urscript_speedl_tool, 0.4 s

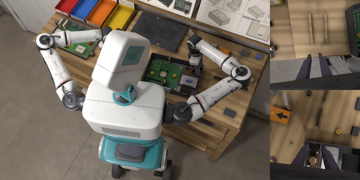R 237 1384 797, 20 98 -8, -35 0 -94, 46. L -250 1341 855, 0 100 -1, 91 0 -42, 26. Base. Camera 1448, -9 89 44, 100 10 0

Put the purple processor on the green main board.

speedl(in_tool([-0.010, 0.056, -0.073, 0.02, 0.05, -0.09]), a=5) # right
rq_move(176) # right
speedl(in_tool([0.000, 0.000, 0.000, 0.00, 0.00, 0.00]), a=5) # left
rq_move(204) # left
set_base([0.000, 0.000, 0.000])
